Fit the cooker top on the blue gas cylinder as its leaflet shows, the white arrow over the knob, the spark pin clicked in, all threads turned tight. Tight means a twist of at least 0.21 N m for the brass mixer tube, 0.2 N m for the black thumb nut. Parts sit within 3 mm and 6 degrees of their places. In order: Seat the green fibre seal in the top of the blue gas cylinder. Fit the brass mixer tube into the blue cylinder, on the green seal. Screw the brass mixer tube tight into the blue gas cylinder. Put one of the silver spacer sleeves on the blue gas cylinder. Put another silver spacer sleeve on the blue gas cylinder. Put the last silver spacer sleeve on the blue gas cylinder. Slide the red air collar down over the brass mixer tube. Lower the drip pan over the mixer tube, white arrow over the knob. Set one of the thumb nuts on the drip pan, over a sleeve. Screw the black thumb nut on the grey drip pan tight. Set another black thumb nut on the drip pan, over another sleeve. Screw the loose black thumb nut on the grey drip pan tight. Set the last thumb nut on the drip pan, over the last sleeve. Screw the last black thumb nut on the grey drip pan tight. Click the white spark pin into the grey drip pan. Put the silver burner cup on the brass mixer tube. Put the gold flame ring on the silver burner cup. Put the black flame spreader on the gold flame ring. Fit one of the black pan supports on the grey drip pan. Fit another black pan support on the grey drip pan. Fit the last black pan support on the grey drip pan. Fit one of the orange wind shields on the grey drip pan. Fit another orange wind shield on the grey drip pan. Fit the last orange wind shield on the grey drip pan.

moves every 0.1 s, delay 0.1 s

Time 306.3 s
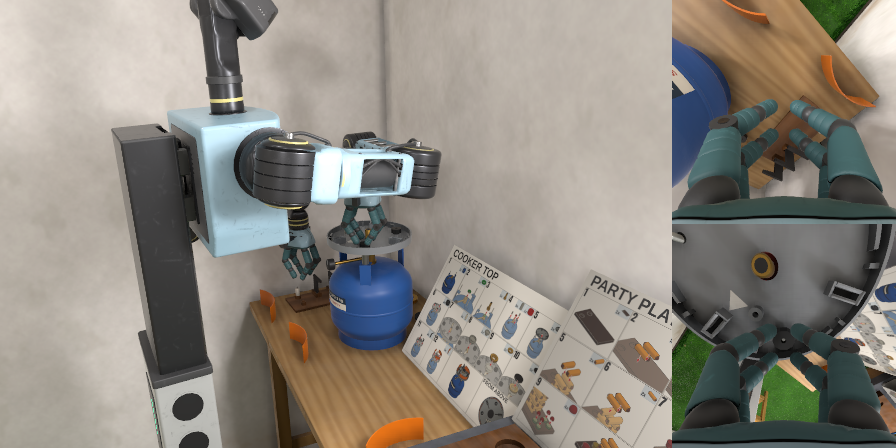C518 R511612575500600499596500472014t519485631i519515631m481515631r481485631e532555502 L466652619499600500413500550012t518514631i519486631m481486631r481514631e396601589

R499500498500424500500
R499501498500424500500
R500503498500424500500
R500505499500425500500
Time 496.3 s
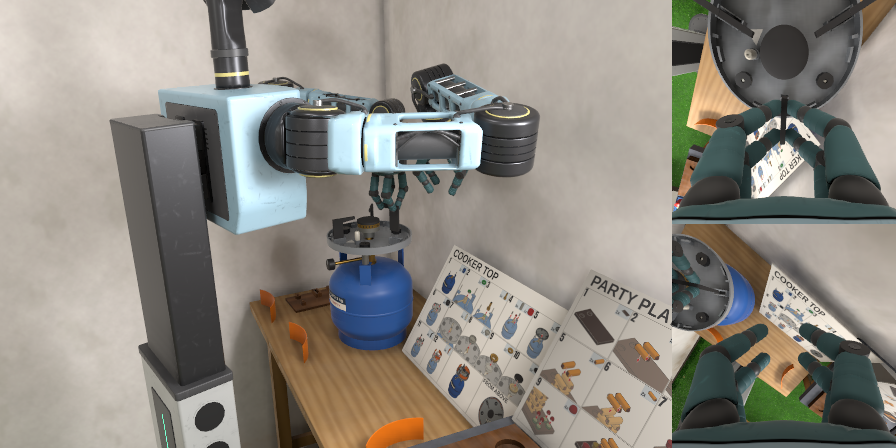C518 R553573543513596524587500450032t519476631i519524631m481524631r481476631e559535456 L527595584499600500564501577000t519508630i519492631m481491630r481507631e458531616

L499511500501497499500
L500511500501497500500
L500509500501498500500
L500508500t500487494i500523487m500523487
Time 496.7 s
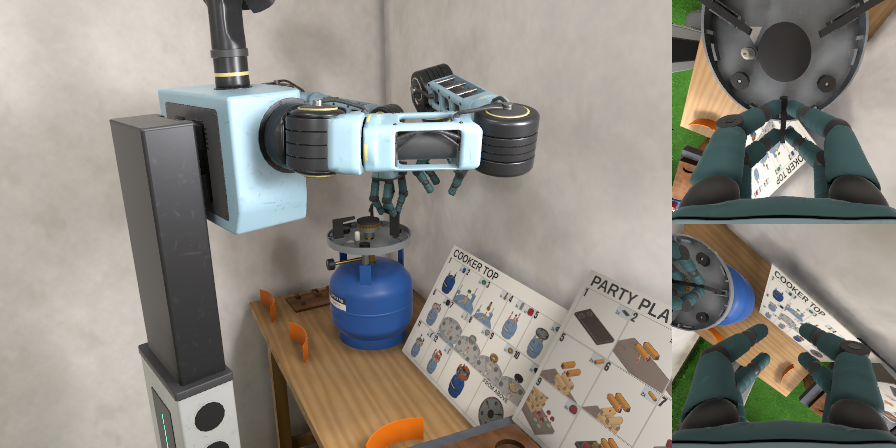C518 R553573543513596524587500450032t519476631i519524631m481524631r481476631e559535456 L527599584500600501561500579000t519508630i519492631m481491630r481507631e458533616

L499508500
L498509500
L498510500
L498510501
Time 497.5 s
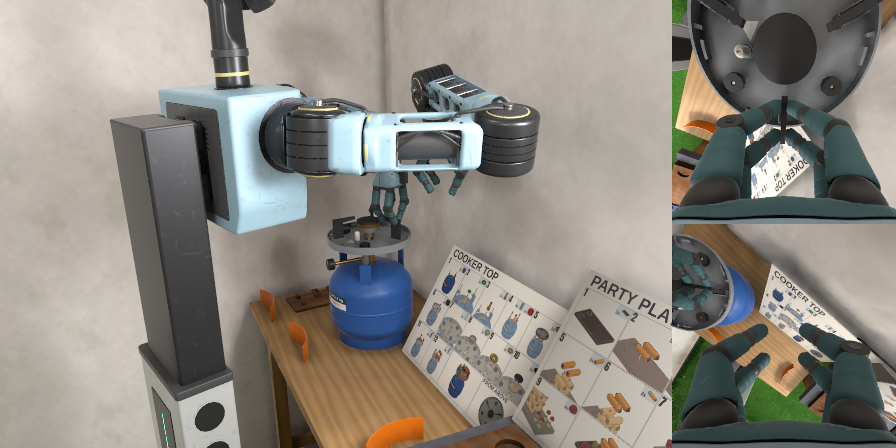C518 R553573543513596524587500450032t519476631i519524631m481524631r481476631e559535456 L527603584500600501561499579000t519508630i519492631m481491630r481507631e459535616

L498500501500499500500t500497498i500506497m500506497r500494497
Lt500501500i500499500m500499500r500501500
R499501499t500502499i500496499m500496499r500503499 L498499500t500503500i500497500m500497500r500503500
R500508491499501500500t500501500i500499500m500499500r500502500 L498492500501500500500t500504500i500496500m500496500r500504500
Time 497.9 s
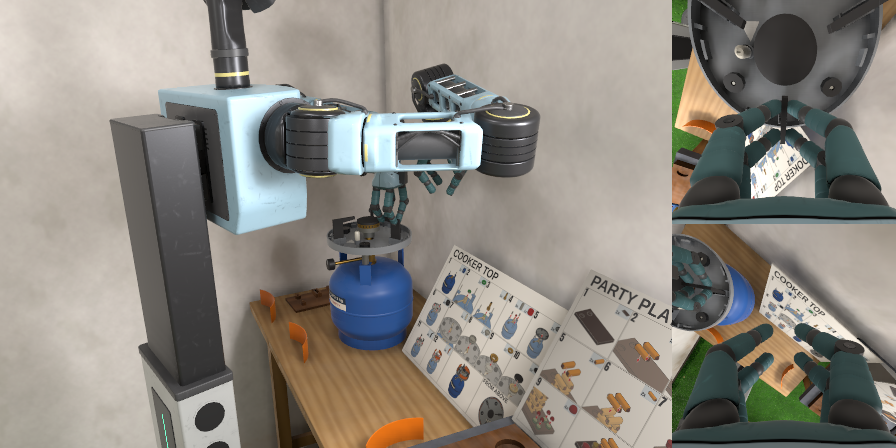C518 R553573543513596524587500450020t519482631i519518631m481519631r481480631e559535456 L527603584500600500560499580005t519510631i519490631m481489631r481509631e458535616

R502517481499503501500 L498484499
R504528468498505501500 L496476495i500496500r500504500
R506537457497506502500 L491474488t500501500r500504500
R508546447496507502500 L480483474t500501501e498490501
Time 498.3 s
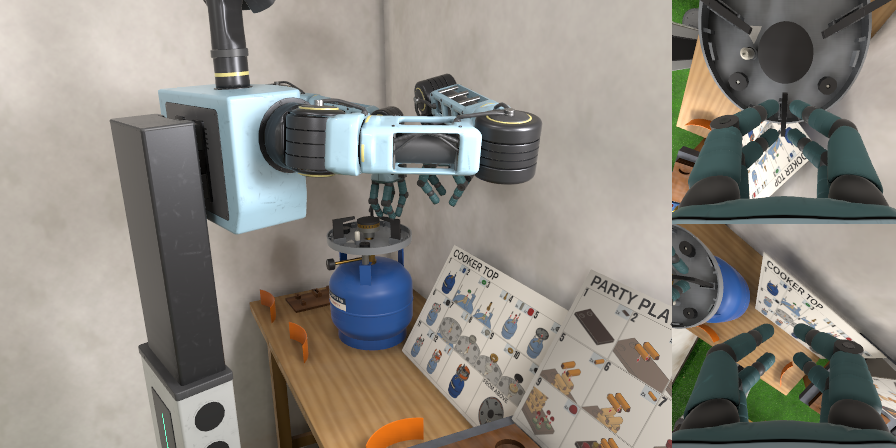C518 R555579537513597522585500447019t519482631i519518631m481518631r481482631e559536451 L526598584500600501560499580011t519513630i519486631m481486630r481513631e458533616

R508552441496508503500 L468498462m500499501e498494501
R506556439495509503500 L458518451
R503558439495509504500 L453532447t500501500
R497561441495509504500 L449543448
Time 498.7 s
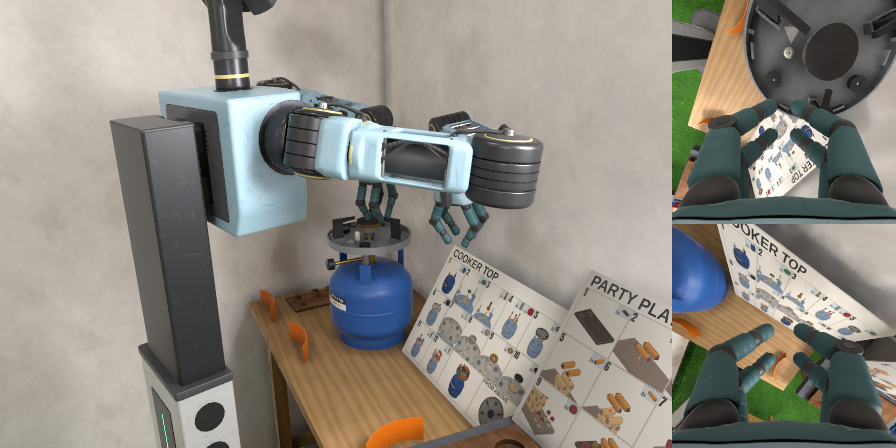C518 R558597517512598517580500440019t519482631i519518631m481519631r481482631e553541434 L517598571501600502560498580013t519514631i519485631m481485631r481515631e457531617

R490563444496510504500 L446548454
R479564450496509503500 L441552467
R470563455496509503500 L437554480
R459562462496509503500 L435554498e476525511
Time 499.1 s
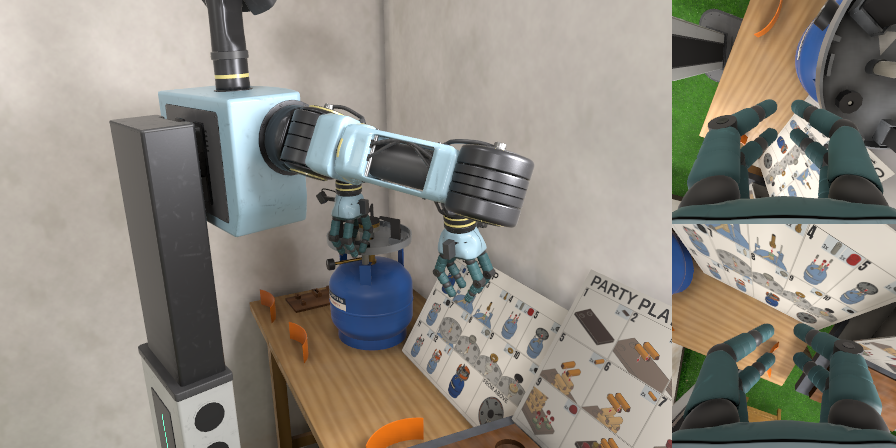C518 R555618499509599511573501432019t519482631i519518631m481519631r481482631e545542421 L500614556501600502560498580014t519515631i519485631m481485631r481515631e458538616

R452561468496509504500 L434553513e465520516
R445560475496509504500 L436551526e453518519
R442558479496509504500 L438550533e446515519
R440555482497509504500 L443549536e437519516
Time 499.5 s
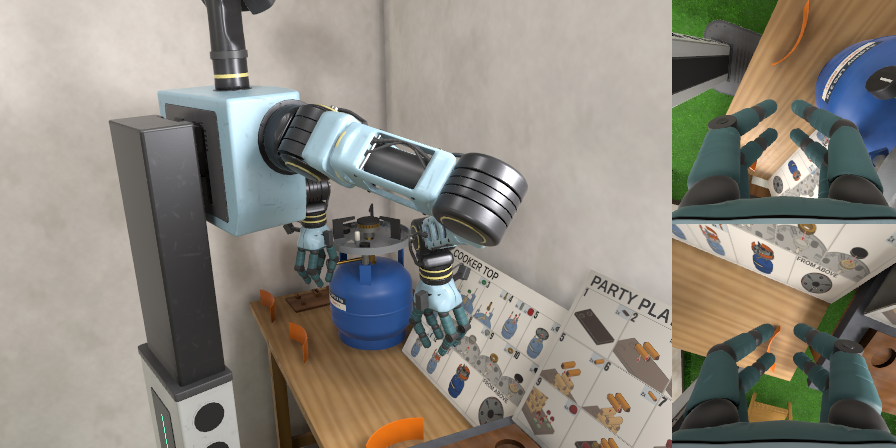C518 R538641487506600505565500424019t519482631i519518631m481519631r481482631e542548419 L477634561501600501560498580014t519515631i519485631m481485631r481515631e443548622

R442552484497509504500 L448549534e433523510
R449546486498508504500 L457547529e441524503
R458540488498506504500 L467544522e455522498
R471531492499505503500 L479536514e474517496
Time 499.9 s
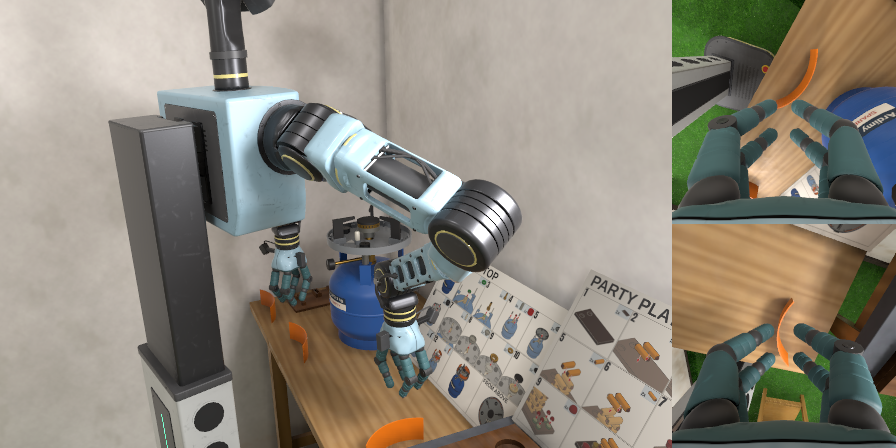C518 R521657481502600501557500418019t519482631i519518631m481519631r481482631e542558422 L462650571500600501560499580014t519515631i519485631m481485631r481515631e424555623

R482524495499503502500 L488528508
R491514497 L495516504500500500500
R496507498 L498508501
hold
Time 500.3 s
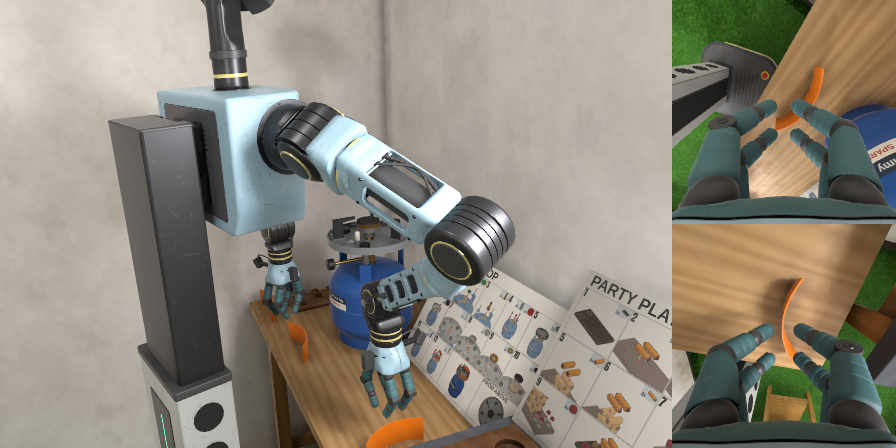C518 R516663480500600500555500416019t519482631i519518631m481519631r481482631e541562424 L459657573500600501561499580014t519515631i519485631m481485631r481515631e421558622

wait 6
L500500500
hold
hold
hold
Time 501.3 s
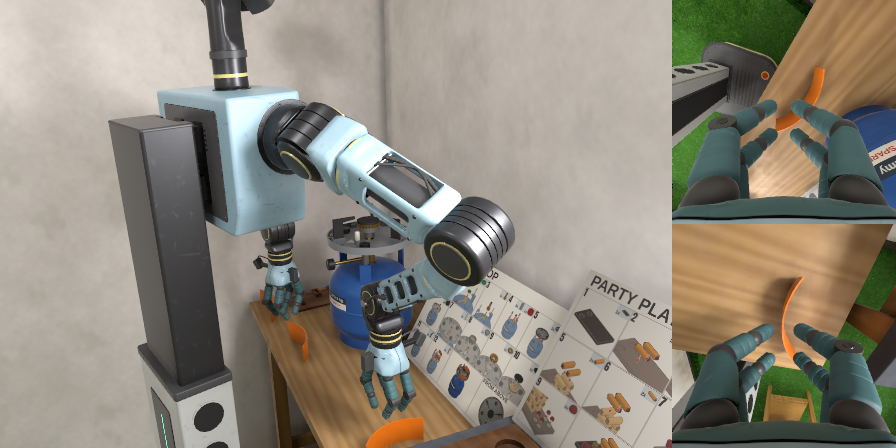C518 R516663480500600500555500416019t519482631i519518631m481519631r481482631e541562425 L459658573500600501560499580014t519515631i519485631m481485631r481515631e421558622

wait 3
R499504500
R499509500
R498515500500501500500
R498518500e502510510
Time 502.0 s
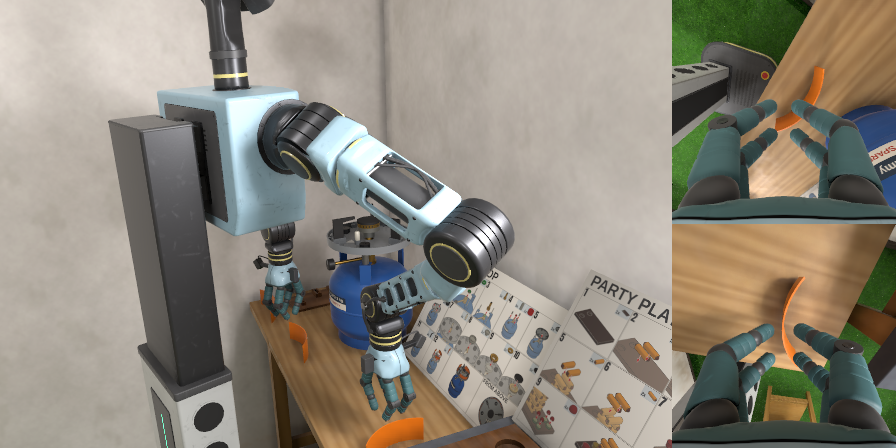C518 R516665480500600500555500416019t519482631i519518631m481518631r481482631e541563425 L459658573500600501560499580014t519515631i519485631m481485631r481515631e421558622

R498521500
R499522500
R498520499
R499516499
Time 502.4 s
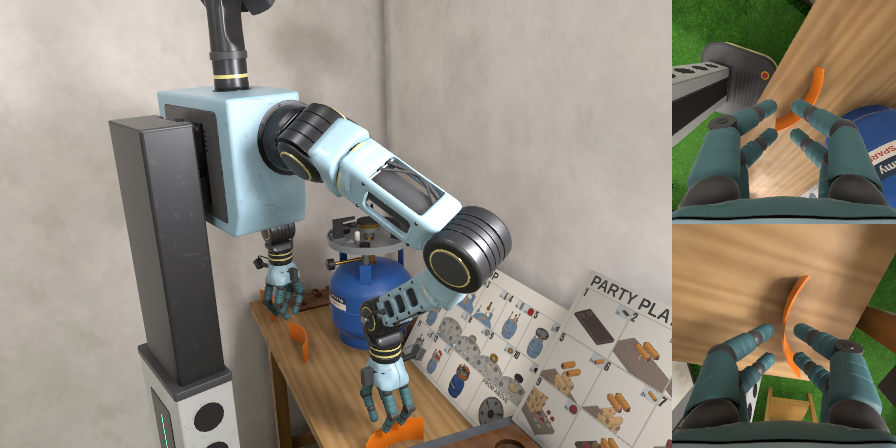C518 R516672480500600500554500416019t519482631i519518631m481518631r481482631e541566428 L459658573500600501561499580014t519515631i519485631m481485631r481515631e421559622

R499511500
R500507500
hold
hold
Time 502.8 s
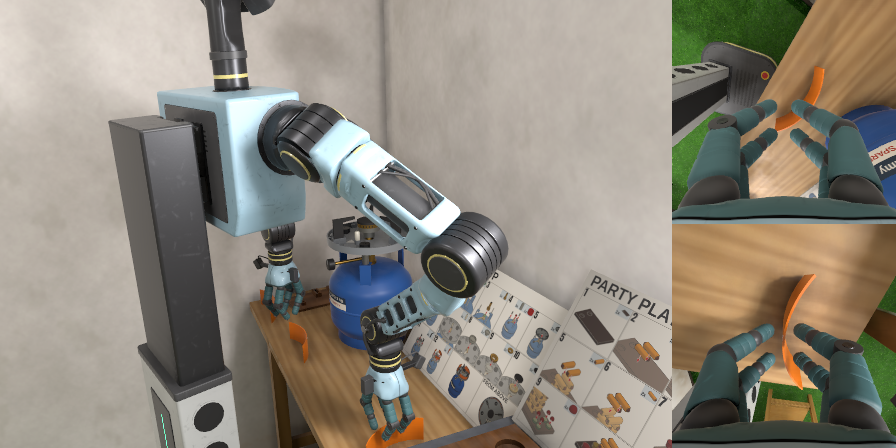C518 R516676480500600500554500416019t519482631i519518631m481519631r481482631e541569430 L459658573500600501560499580014t519515631i519485631m481485631r481515631e421559622

hold
Rt500506500i500494500m500494500r500504500
hold
Rt500506500i500494500m500494500r500504501
Rt500506500i500494500m500494500r500504501
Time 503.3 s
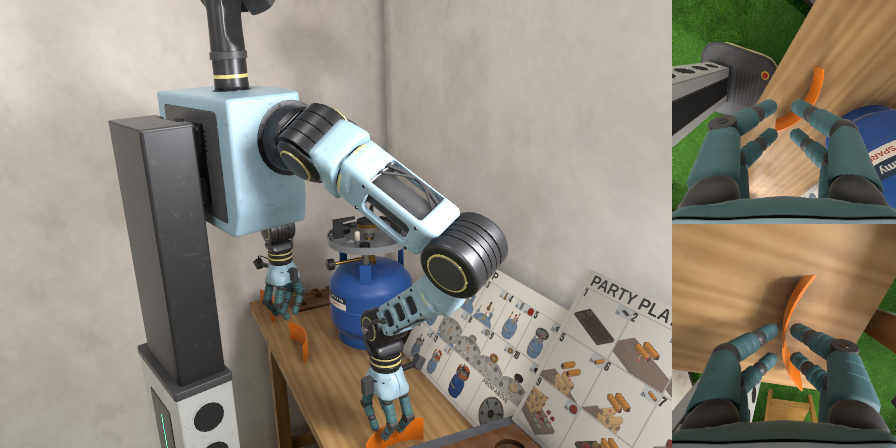C518 R516676480500600500554500416009t519488631i519513631m481513631r481485631e541569430 L459658573500600501560499580014t519515631i519485631m481485631r481515631e421559622

Rt500506500i500494500m500494500r500505500
Rt500506500i500494500m500494500r500506500
R499499500i500494500m500494500r500506500
R499496500t500501499i500499499r500506499
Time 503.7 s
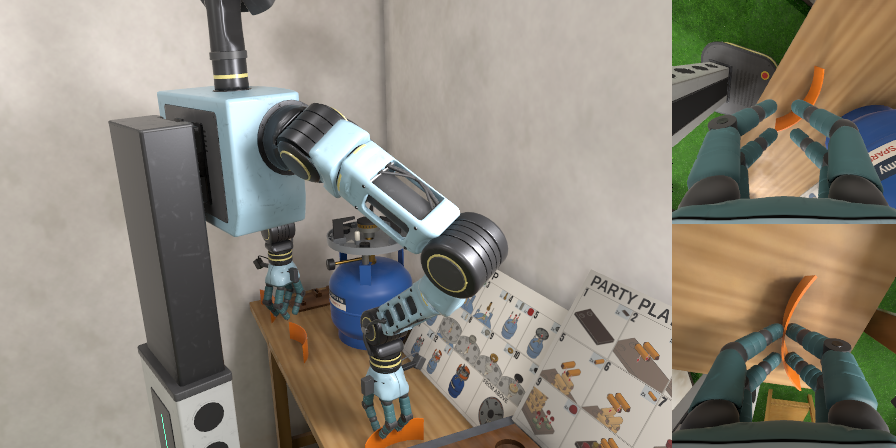C518 R516676480500600500554500416000t519493632i519509632m481508632r481490631e541569430 L459658573500600501560499580014t519515631i519485631m481485631r481515631e421559622

R499491500500499500500t500504498i500494497m500495498r500504498
R498482504500493500500t500511495i500485492m500487493r500513493
R495473510500486500500t500516492i500477487m500478487r500520488
R491464522500477500500t500517491i500474485m500477486r500523487
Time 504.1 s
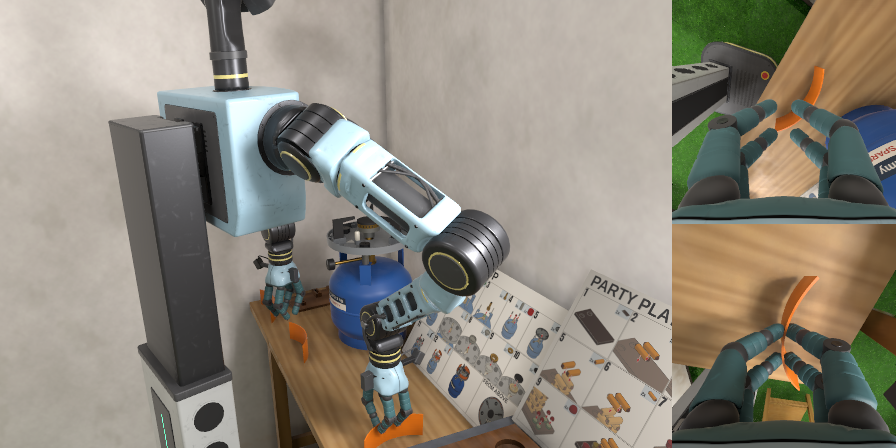C518 R515671481500600500559500419000t519495631i519508631m481506631r481492631e541567429 L459658573500600501560499580014t519515631i519485631m481485631r481515631e421559622

R487457533500469500500
R482451546500462500500
R479448553500457500500
R478446558500454500500e521503554
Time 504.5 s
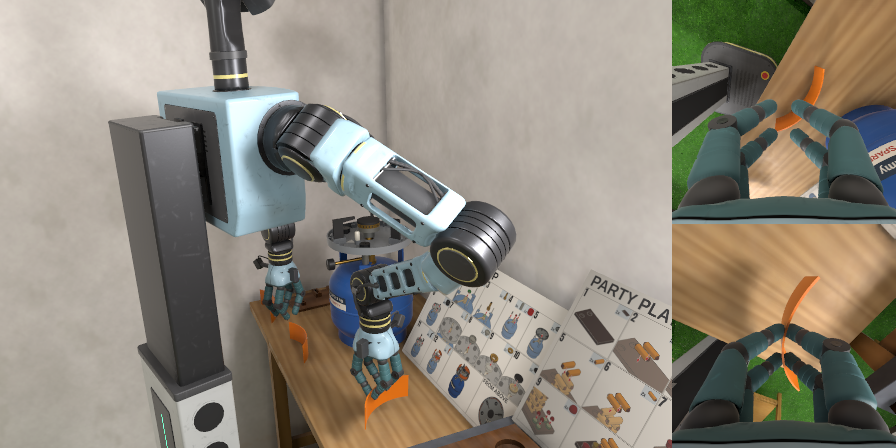C518 R510656494500600500585500448000t519495631i519507631m481505631r481493630e545567436 L459658573500600501560499580014t519515631i519485631m481485631r481515631e421559622

R479445560500453499500
R482444561500453499500
R485444561500453500500
R490444561499453500500
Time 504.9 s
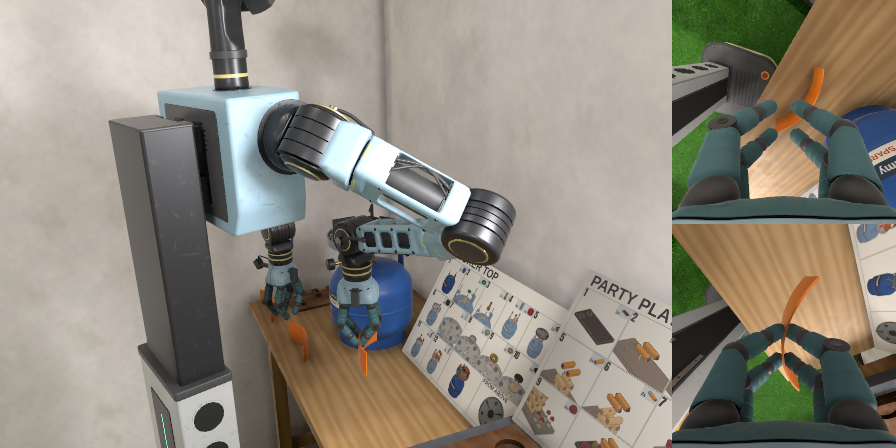C518 R504641512501600500600500492000t519495631i519507631m481505631r481493630e550567452 L459658573500600501560499580014t519515631i519485631m481485631r481515631e421559622

R494444561499454500500 L500499499
R500444562500454500500
R504444562500454500500
R509444561500453500500
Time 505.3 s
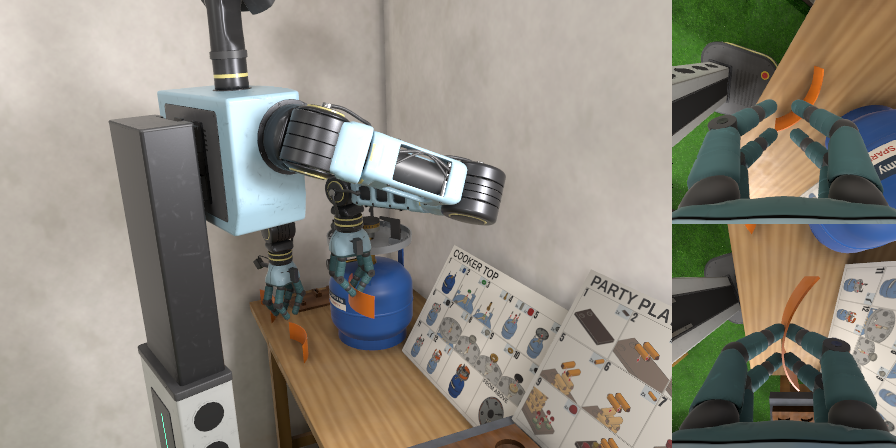C518 R502620535500600500587500550000t519495631i519507631m481505631r481493630e553557479 L459658573500600501560499580014t519515631i519485631m481485631r481515631e421559622

R512445561500453500500
R515448560500454500500
R516453558501457501500
R516465553501462501500
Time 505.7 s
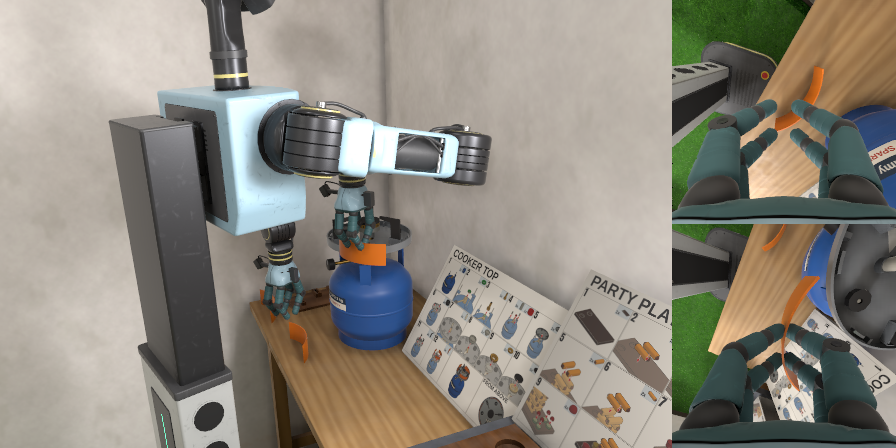C518 R506603555500600499550501586000t519495631i519507631m481505631r481493630e551546494 L459658573500600501560499580014t519515631i519485631m481485631r481515631e421559622

R514478545501468500500
R510494532501475500500
R506505519501482499500
R503508508
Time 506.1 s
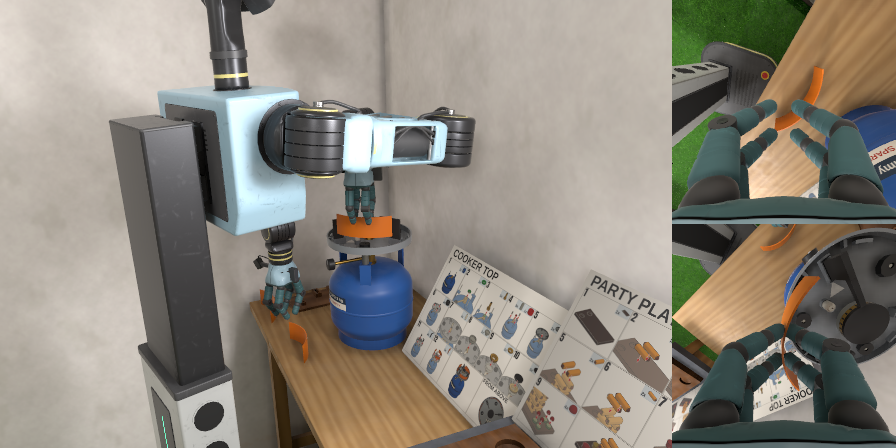C518 R509598568500600499523501597000t519495631i519507631m481505631r481493630e547542501 L459658573500600501560499580014t519515631i519485631m481485631r481515631e421559622

hold
R501502499501499500500
hold
hold
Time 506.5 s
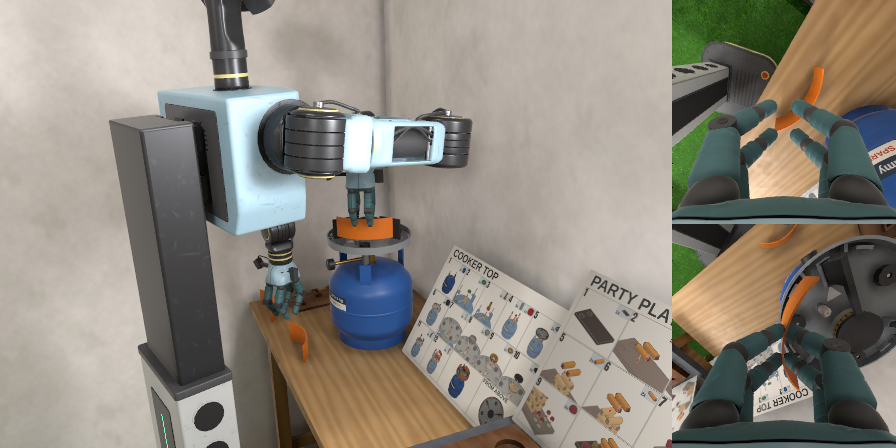C518 R510600569500600500517500599000t519495631i519507631m481505631r481493630e546543502 L459658573500600501560499580014t519515631i519485631m481485631r481515631e421559622

hold
hold
hold
hold
R500499498
hold
hold
hold
Rt500515492m500477486
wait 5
R500504498502498500500
R500508498503495499500
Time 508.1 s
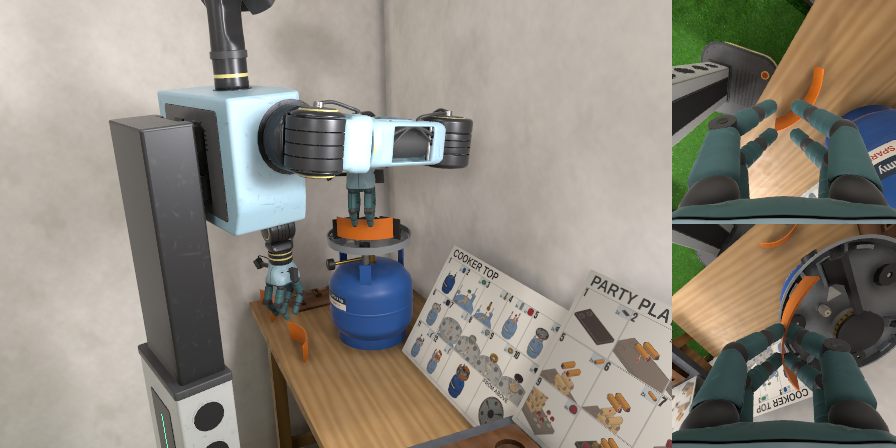C518 R510600569500600501516500599000t519495631i519507631m481505631r481493630e546543502 L459658573500600501560499580014t519515631i519485631m481485631r481515631e421559622

R501512498504494499500
R501513498504494500500
R500511498503495500500
R500508498
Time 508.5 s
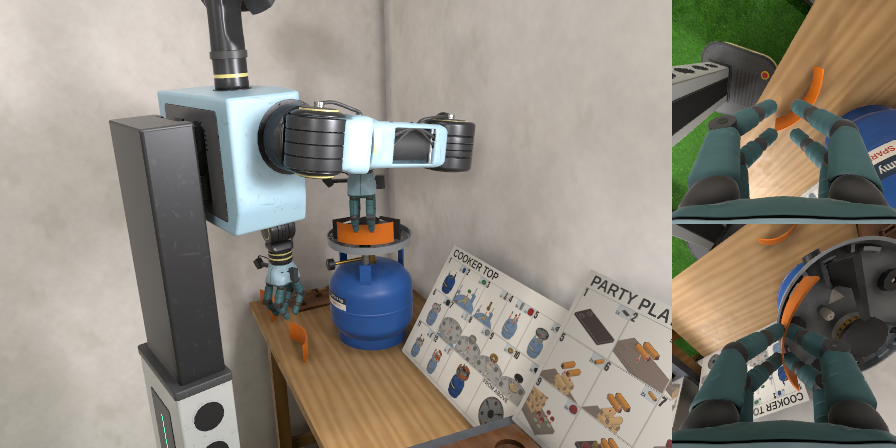C518 R510604569500600505510495599000t519495631i519507631m481505631r481493630e547545500 L459658573500600501560499580014t519515631i519485631m481485631r481515631e421559622

R500505498501499500500
R500503497
R499502496
R499501496
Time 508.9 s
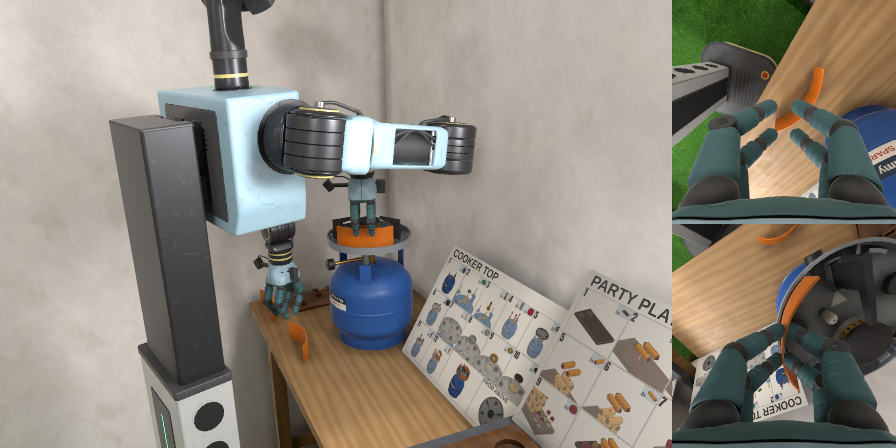C518 R511606569500600505509495599000t519495631i519507631m481505631r481493630e547545499 L459658573500600501560499580014t519515631i519485631m481485631r481515631e421559622

R499502497
R499503498
R499504499
R499505499
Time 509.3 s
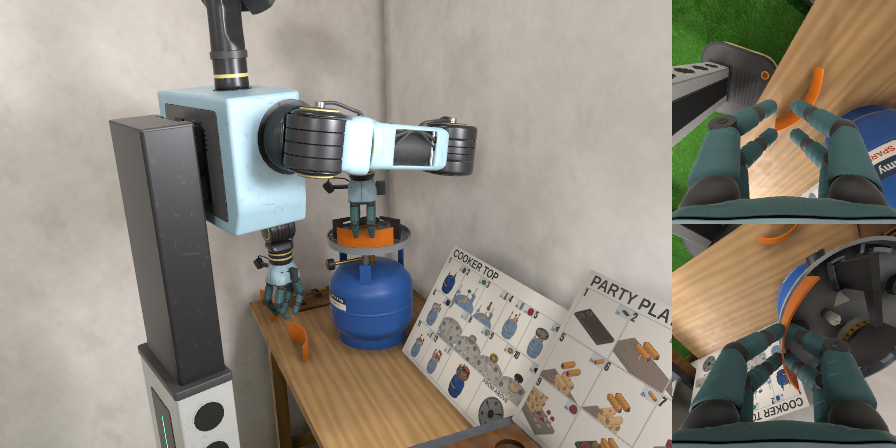C518 R510607569500600505509495599000t519495631i519507631m481505631r481493631e548546499 L459658573500600501560499580014t519515631i519485631m481485631r481515631e421559622

R500505499
R500504498
R500503498
hold
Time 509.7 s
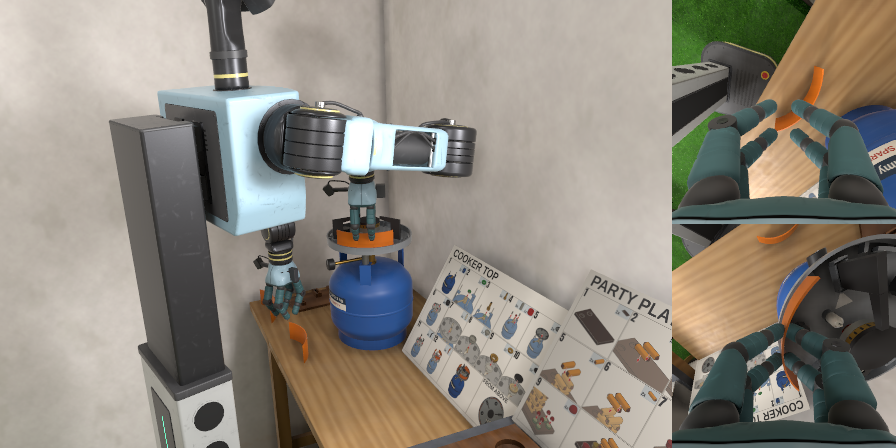C518 R510608569500600505509495599000t519495631i519507631m481505631r481493630e547547499 L459658573500600501560499580014t519515631i519485631m481485631r481515631e421559622

hold
Rt500508497i500487494m500488494r500511495 Lt500503500i500497500m500497500r500503500
Rt500499500i500499500m500501500r500501500
Rt500498500i500502500m500502500r500498500
R500500499t500496500i500504500m500504500r500496500 L500500499
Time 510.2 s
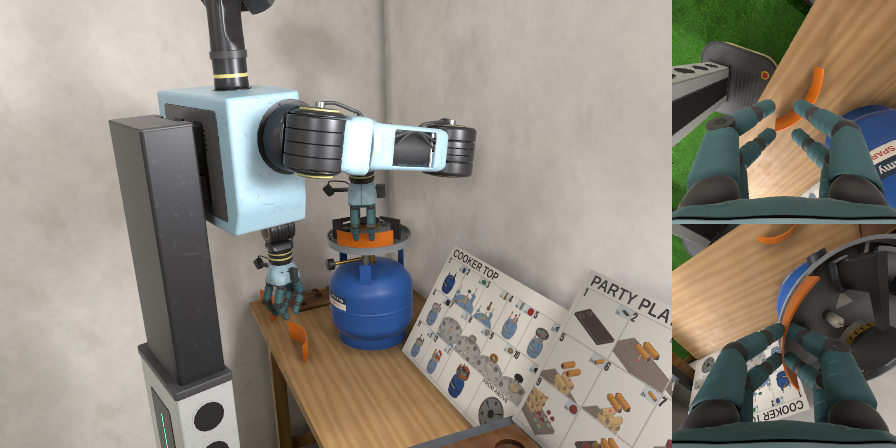C518 R510608569500600505509495599000t519493631i519509632m481507631r481491631e547547499 L459658573500600501560499580019t519518631i519483631m481483631r481517631e421559622

R500493499t500491500i500507500m500508500r500492500 L505501501
R500485498i500507499m500508500r500492500 L510503503
R503479492i500504499m500506500r500496500 L517506506500502500500
R508478485t500498500m500502500 L520507506500504500500
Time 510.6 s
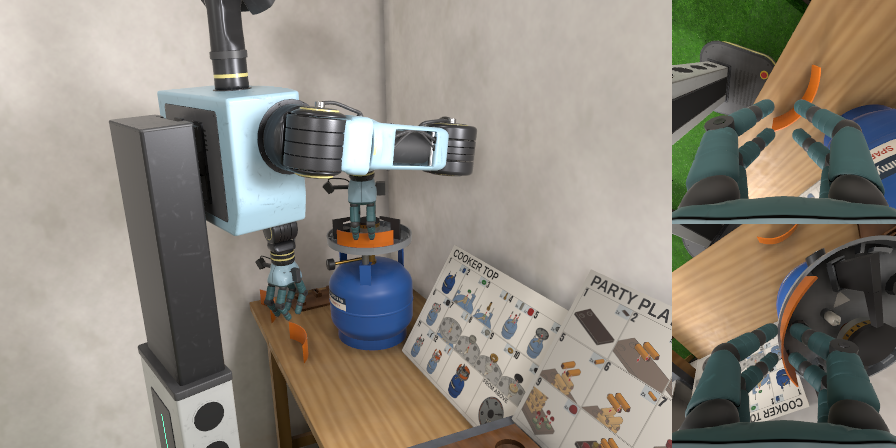C518 R511605568500600505509495599014t519485631i519515631m481515631r481484631e548545499 L462659574500600501561499579020t519518631i519482631m481482631r481518631e423559622

R517482472r500501500 L518507506500511500500
R526488460 L514505504500517500500
R533494449 L509504503500523500500
R538498442 L507503501500525500500
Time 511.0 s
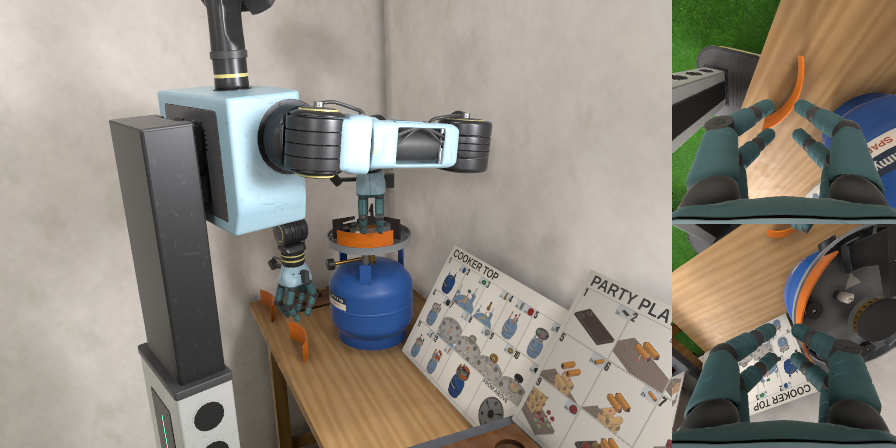C518 R517600560500600506509494599015t519484631i519515631m481515631r481485631e552543492 L466661576500600500570500571020t519518631i519482631m481482631r481518631e426559621

R539500440 L505504501500525500500e504502499
R538501441 L505504501500523500500
R533502448 L503504501500520500500
R528504457 L502504501500517500500
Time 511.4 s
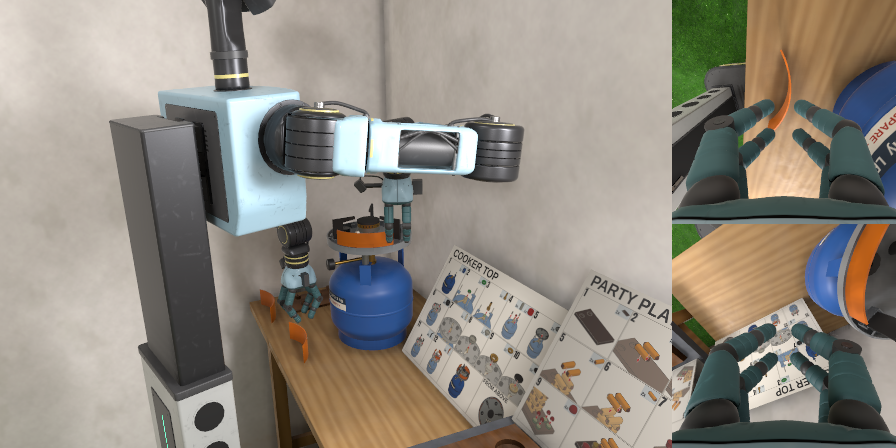C518 R530600542500600506509494599015t519484631i519515631m481515631r481485631e559542470 L468662577500600500587500549020t519518631i519482631m481482631r481518631e429559621

R520507469 L501504500500513500500
R513509479 L501504500500510500500
R506507489
R502504495
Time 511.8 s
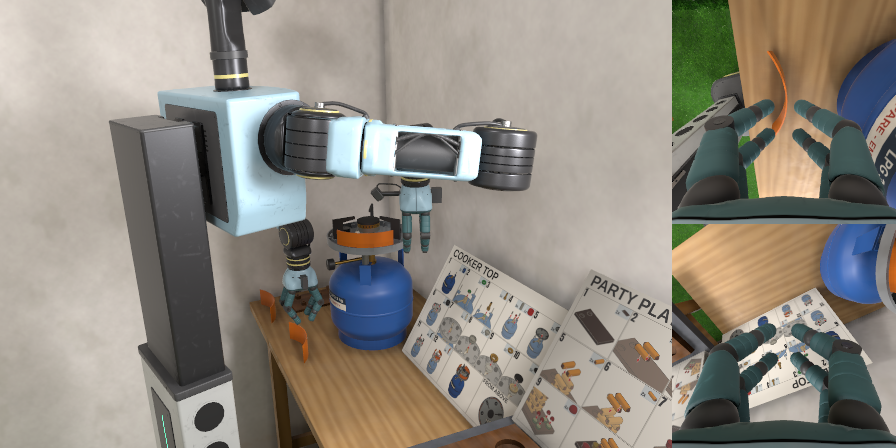C518 R537603531500600506509494599015t519484631i519515631m481515631r481485631e559542455 L469664577500600500594500535020t519518631i519482631m481482631r481518631e431559621

hold
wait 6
R499499500
hold
hold
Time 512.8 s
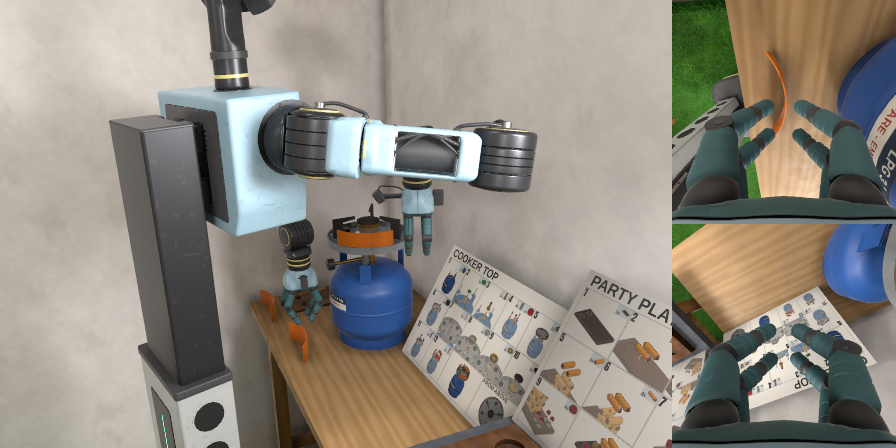C518 R537603531500600505509495599015t519484631i519515631m481515631r481485631e559542455 L469664577500600500594500534020t519518631i519482631m481482631r481518631e431559621

R499500500
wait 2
L499504499
L499509499
L500514499500501500500
L500518499
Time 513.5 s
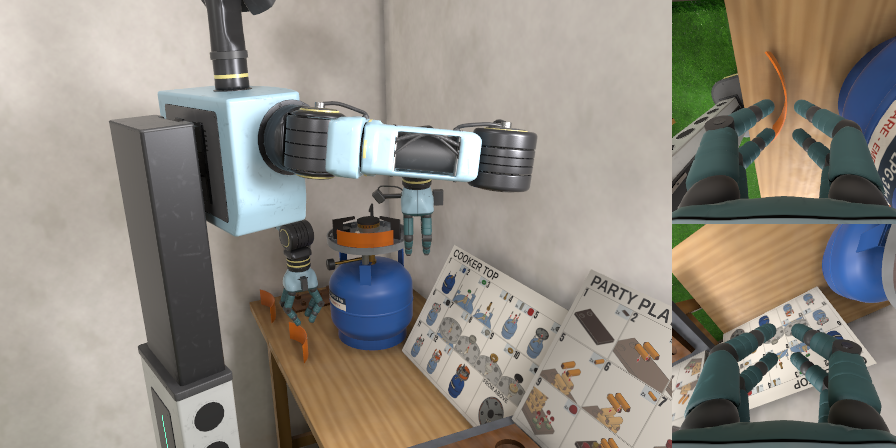C518 R537603532500600505509495599015t519484631i519515631m481515631r481485631e559542455 L469665577500600500594500534020t519518631i519482631m481482631r481518631e431560621

L500521500
L500522499500501499500
L500519500
L499515499
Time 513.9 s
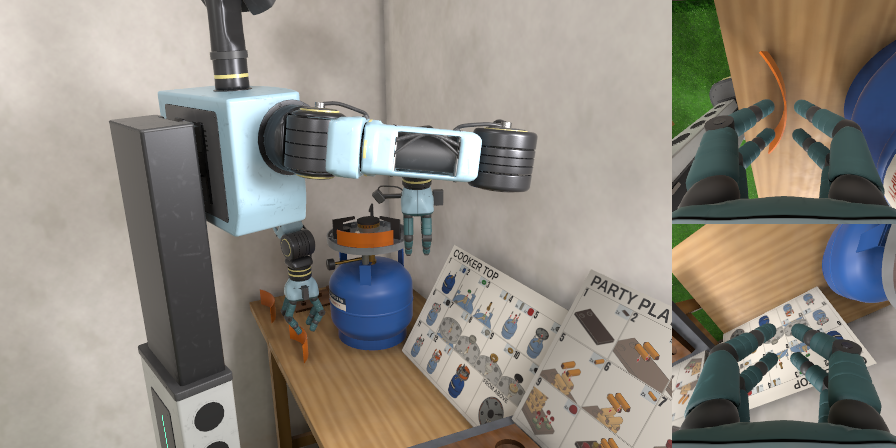C518 R537603532500600505509495599015t519484631i519515631m481515631r481485631e559542455 L469672577500600500594500533020t519518631i519482631m481482631r481518631e434564618

L499510500
L499506499
hold
hold
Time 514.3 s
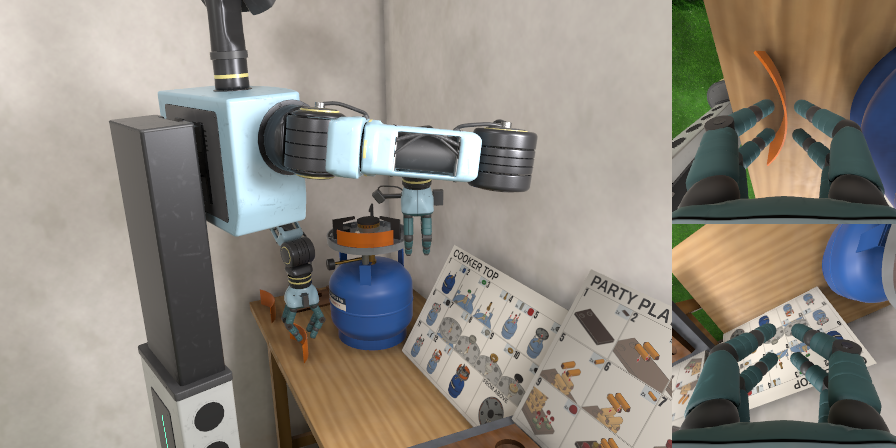C518 R537603531500600505509495599015t519484631i519515631m481515631r481485631e559542455 L469676577500600500594500533020t519518631i519482631m481482631r481518631e435566617

hold
L499500500t500495500i500506500m500506500r500495500
hold
Lt500495500m500506500
Lt500495500i500506500m500506500r500495500
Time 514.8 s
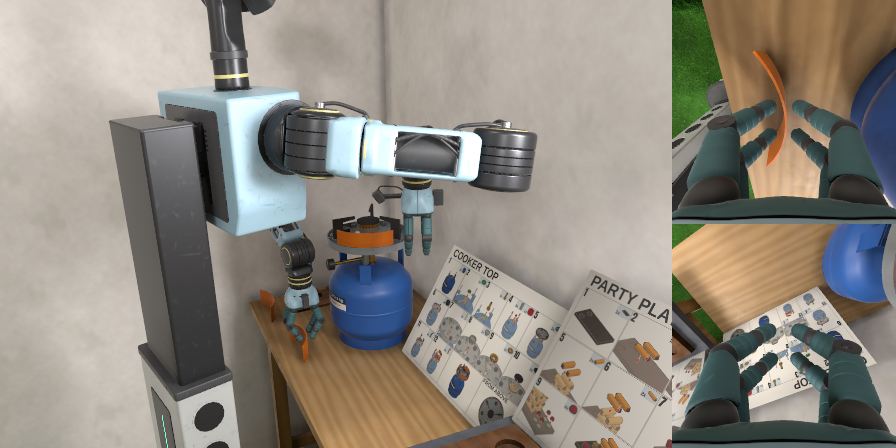C518 R537603531500600505509495599015t519484631i519515631m481515631r481485631e559542455 L469676577500600500594500533013t519515631i519486631m481485631r481515631e435566617

Lt500495500i500506500m500506500r500495500
Lt500495500i500506500m500506500
Lt500495500i500506500m500506500r500495500
Lt500497500r500495500
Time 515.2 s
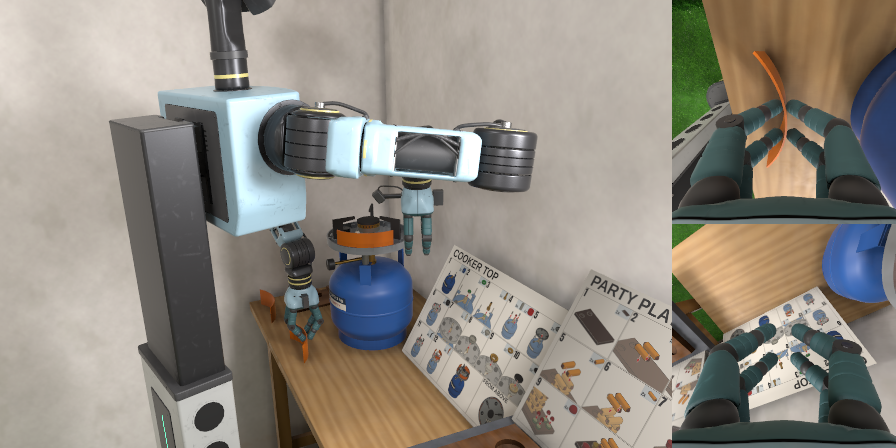C518 R537603531500600505509495599015t519484631i519515631m481515631r481485631e559542455 L469676577500600500594500533001t519509631i519492632m481492632r481510631e434566617

Lt500497498i500505497m500505497r500496498
Lt500491495i500515492m500514492r500487493
Lt500485492i500522487m500522487r500479488
Lt500484492i500524486m500523486r500477487
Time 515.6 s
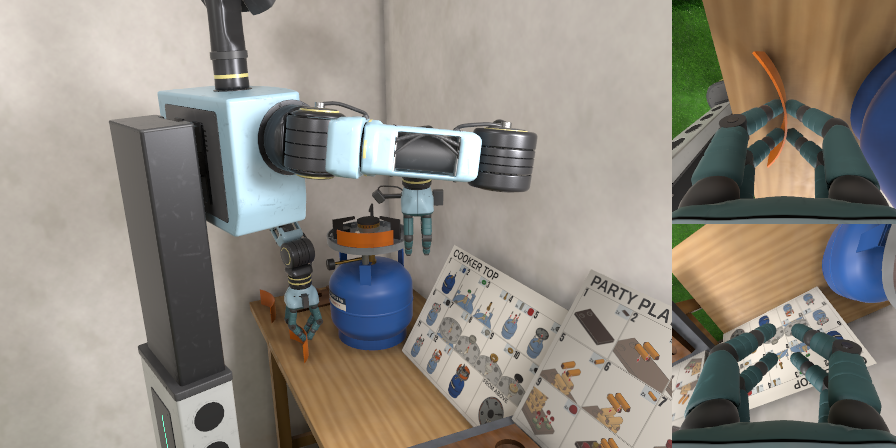C518 R537603531500600505509495599015t519484631i519515631m481515631r481485631e559542455 L469676577500600500594500533000t519508631i519494631m481494631r481508631e434566617

L500499499t500485492i500523486
L500496499
L499490499
L496481499
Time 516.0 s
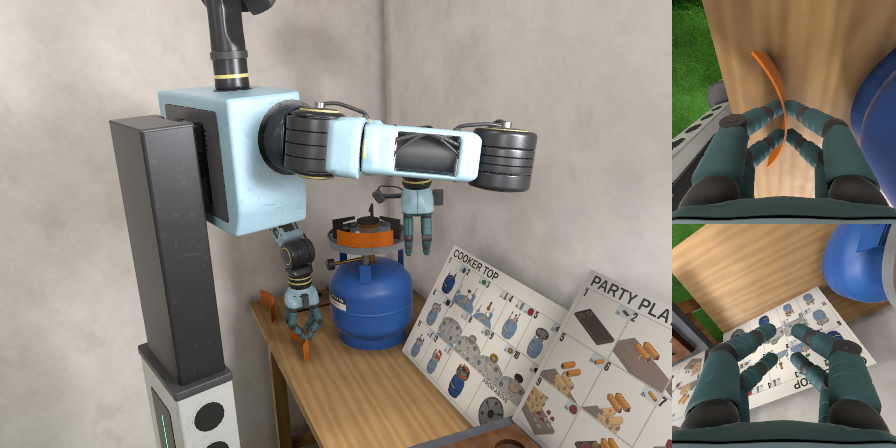C518 R537603531500600505509495599015t519484631i519515631m481515631r481485631e559542455 L469676577500600500594500533000t519507630i519494631m481495631r481507630e434565617

L493470500e480488510
L490456502e471480514
L487444506
L484433515
